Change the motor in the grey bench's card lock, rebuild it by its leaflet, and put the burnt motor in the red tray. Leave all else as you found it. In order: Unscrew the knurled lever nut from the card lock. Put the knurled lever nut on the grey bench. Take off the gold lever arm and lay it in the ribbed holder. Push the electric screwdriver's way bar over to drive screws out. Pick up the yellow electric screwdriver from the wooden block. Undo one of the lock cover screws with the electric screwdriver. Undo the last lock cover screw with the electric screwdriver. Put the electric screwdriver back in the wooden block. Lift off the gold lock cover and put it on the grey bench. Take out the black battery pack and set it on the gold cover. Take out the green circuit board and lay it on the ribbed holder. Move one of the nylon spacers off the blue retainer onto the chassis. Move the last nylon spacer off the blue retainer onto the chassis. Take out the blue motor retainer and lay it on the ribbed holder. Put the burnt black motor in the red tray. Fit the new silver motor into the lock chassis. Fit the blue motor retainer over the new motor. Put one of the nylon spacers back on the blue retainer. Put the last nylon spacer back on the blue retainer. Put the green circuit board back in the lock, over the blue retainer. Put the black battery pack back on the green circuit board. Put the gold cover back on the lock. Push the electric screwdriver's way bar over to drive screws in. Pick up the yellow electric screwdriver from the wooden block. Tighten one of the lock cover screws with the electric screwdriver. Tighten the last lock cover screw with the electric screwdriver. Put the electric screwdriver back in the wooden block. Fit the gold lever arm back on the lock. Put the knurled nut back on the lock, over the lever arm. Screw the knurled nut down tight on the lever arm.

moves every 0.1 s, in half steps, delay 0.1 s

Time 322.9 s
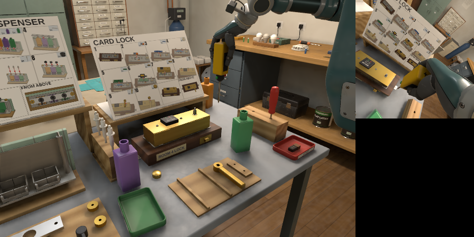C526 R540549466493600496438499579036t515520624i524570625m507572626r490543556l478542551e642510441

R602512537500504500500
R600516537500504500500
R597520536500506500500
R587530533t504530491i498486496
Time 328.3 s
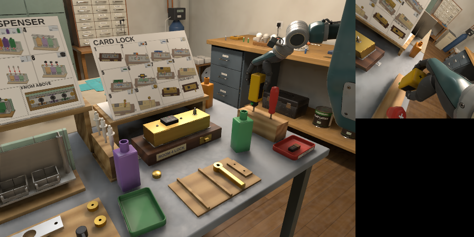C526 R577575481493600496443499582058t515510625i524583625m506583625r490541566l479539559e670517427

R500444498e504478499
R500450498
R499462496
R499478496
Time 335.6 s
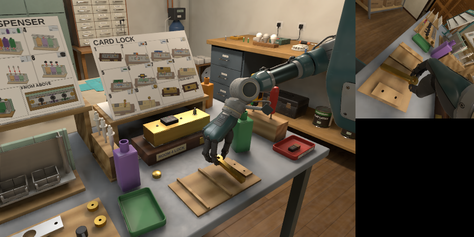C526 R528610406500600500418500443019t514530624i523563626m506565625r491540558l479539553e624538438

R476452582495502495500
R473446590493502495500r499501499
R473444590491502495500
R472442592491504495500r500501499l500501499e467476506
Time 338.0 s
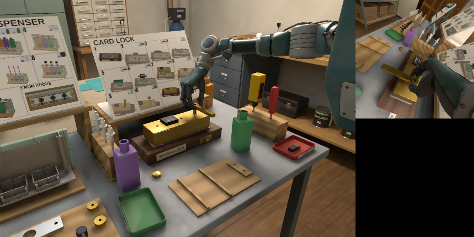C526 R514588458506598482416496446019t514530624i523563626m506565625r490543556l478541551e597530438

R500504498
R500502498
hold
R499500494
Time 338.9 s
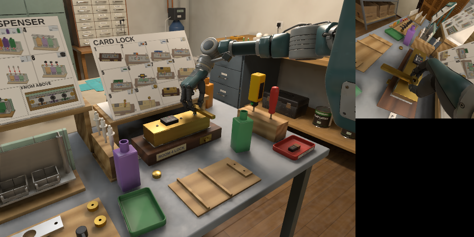C526 R515590458506598482416496446019t514530624i523563626m506564625r490543556l478541551e596531437

R499502496
R499502496
hold
hold
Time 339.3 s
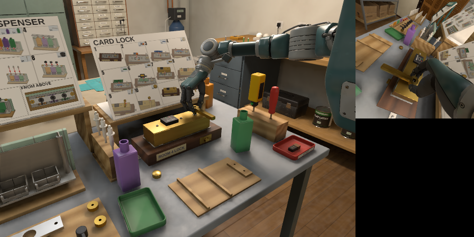C526 R515591458506598482416496446019t514529624i523563626m506564625r490543556l478541551e596532437

hold
R499506496
R499514496e491502495
R499514496e491502495
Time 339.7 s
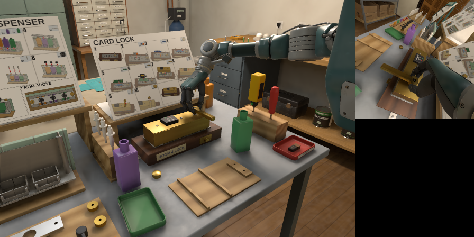C526 R515592458506598482416496446019t514529624i523563626m506564625r490543556l478541551e596532437

R499506496e492500497
R499502496
hold
R499500496
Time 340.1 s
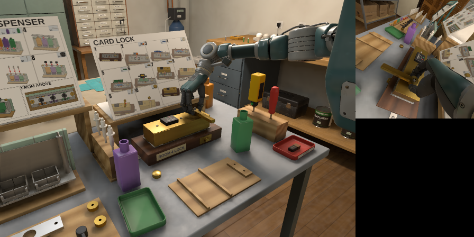C526 R515594459506598482416496446019t515529624i523563626m506564625r490543556l478541551e595532437

hold
Rt504526491i498486495m500489496
Rt501509498i499495499m500496499
Rt500499500i500501500m500501500
Rt500499500i500501500m500501500
Rt500499500i500502500m500502500
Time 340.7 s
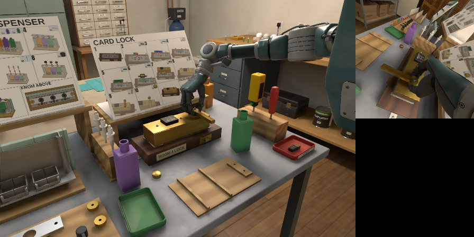C526 R514594458506598482416496446021t515528625i524563626m506565625r490543556l478541551e595532437

Rt500499500i500502500m500502500
Rt500495500i499507500m500506500r500499501l500499501
Rt500490499i500511499m500510500r500499502l500499503
Rt500489499i500509499m500508500r500498506l501498506
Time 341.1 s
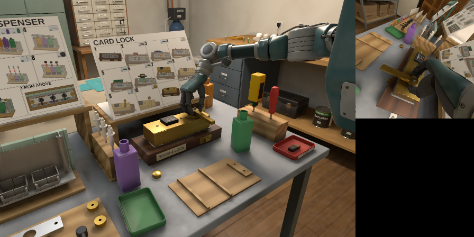C526 R514594458506598482416496446027t515526625i524567626m506568625r490543556l478541551e595532437

Rm501504500r500499504
Rt500499500i500501500r500499506
Rr500499505l500500502
Rl500500502
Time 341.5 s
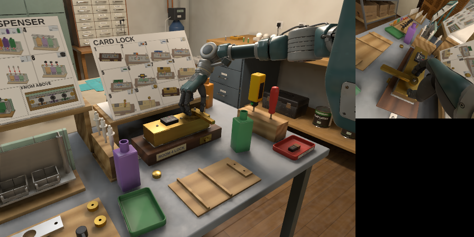C526 R514594458506598482416496446045t515515624i524576625m506576625r490541561l479539556e595532437

Rt500502500
Rr500500501l500500502
R499488496
R501478496
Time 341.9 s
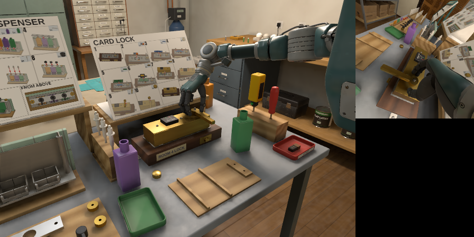C526 R514594458506598482416496446042t515518624i524575625m507576625r490540566l478539559e595532437

R501472496
R501476496
R499484496
hold
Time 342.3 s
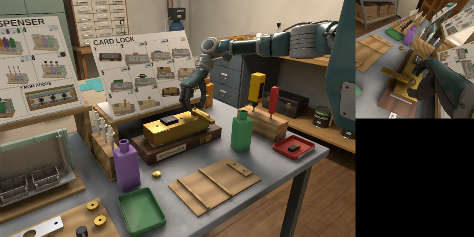C526 R515589458506598482416496446042t515518624i524575625m507576625r490540566l478539559e597530438

hold
hold
R494484485502508500500m500499500
R486472472504518501500t501512499i500494499m500495499r500500499l501500499
R478476453504526501500t500501500i500498500m500498500r500500501l501500500
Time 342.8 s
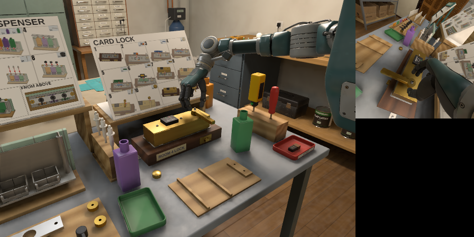C526 R514588458506598482415496448042t515518624i524575625m507575625r490540566l478539559e598530438

R472490437504532501500t501508499i500496499m500496499r500500499e538490511
R467502430504536501500t502523494i499488498m499488497r500500498l500500498
R467506432504538501500t500503500i500499500m500499500r499500500l500500501
R467510434504540501500t499493501i500503501m500503501r500500501l500500501
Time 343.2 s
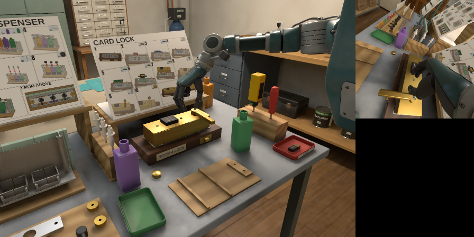C526 R508585447502599485406497467025t516529623i523569624m506569624r490540565l479539559e607527441

R470512437504540499500t499484503
R472514439504538499500m500503501
R472514439504538499500t500497501
R472516441504538499500
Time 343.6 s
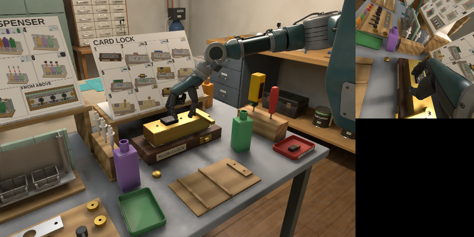C526 R502588435499599489400498494034t515522624i523572625m506572625r490540566l479539560e607523441

R470516441504538499500e459488493
R470518443504538497500
R470518443504540497500
R471520445504540497500
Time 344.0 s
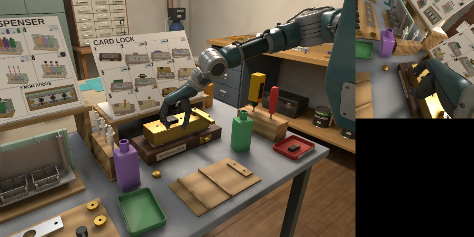C526 R496591424497600492402499521035t515522624i523572625m506572625r490540566l479539560e600521440

R471520445506538499500
R469526446506538497500
R469530446504540497500
R469536446504540497500e432536456
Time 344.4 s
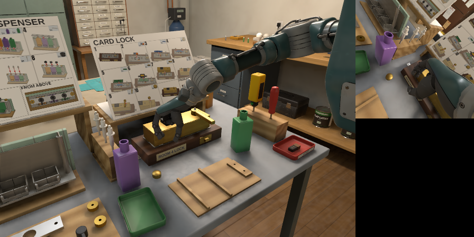C526 R490596413497600496412499547035t515522624i523572625m506572625r490540566l479539560e589529435

R471542445504538497500
R474552453505536495500
R479558460503534496500e455572435
R487556476504526497500e481578444
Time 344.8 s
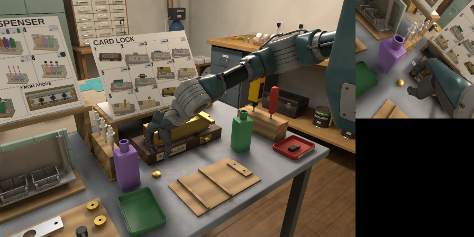C526 R484605403498600499428500569035t515522624i523572625m506572625r490540566l479539560e575537425

R494548489502516498500e497564458
R500528498e501534480
hold
hold
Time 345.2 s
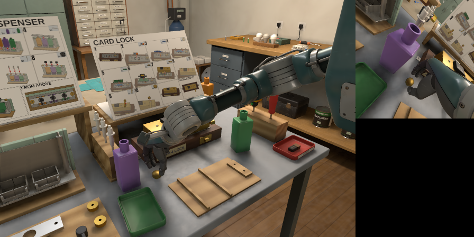C526 R482614400501600500437501578035t515522624i523572625m506572625r490540566l479539560e572550416

hold
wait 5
R502510498
R501520496e507522489
R501522496e510530485
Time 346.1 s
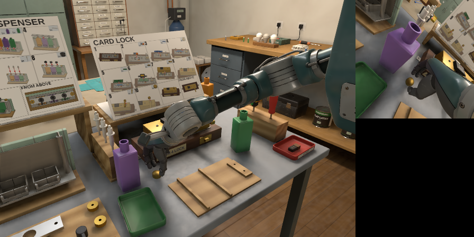C526 R482615400500600500437500578035t515522624i523572625m506572625r490540566l479539560e573550416

R501516496500500502500e508526487
Re505512493
hold
R500500500
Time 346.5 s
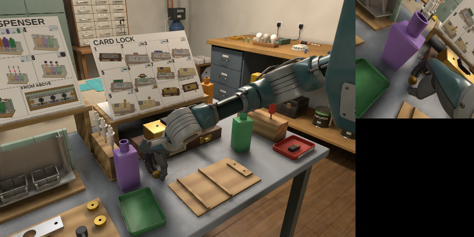C526 R482619399500600500437500578035t515522624i523572625m506572625r490540566l479539560e574555414

hold
Rt500504500i500498500m500498500
Rt500506500i500492500m500492500
Ri500491500m500495500e503512494
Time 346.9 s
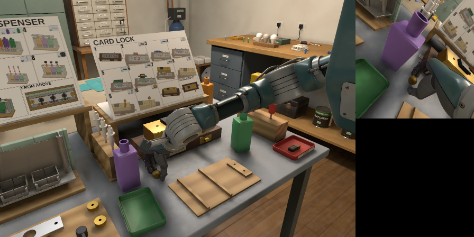C526 R482619399500600500437500578034t515522625i523572625m506572625r490540566l479539560e574555414

Rt500505500i500496500m500495500
Rt500505500i500496500m500496500
Rt500504499i500498500m500498500
Rt501510497i499495498m500496498r500500497l500500498
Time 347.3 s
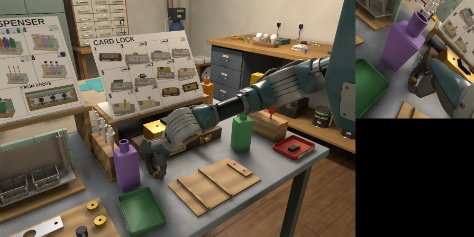C526 R482619399500600500437500578022t515528625i524565626m506565625r490540566l479539560e575557413

Rt501516495i499492497m500494497
Rm500493497r500500497l501500497
Rt501516495i499492498m499492497r500500497l501501497e501506496
Rr500500497
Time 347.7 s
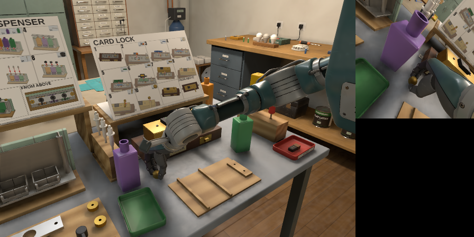C526 R482619399500600500437500578019t515530624i524563625m507564625r490540563l479539557e575557413

Rr500500497l500500498e503510494
Rt501515496i499492498r500500497l500500498
hold
R500496498r500501497l500501498
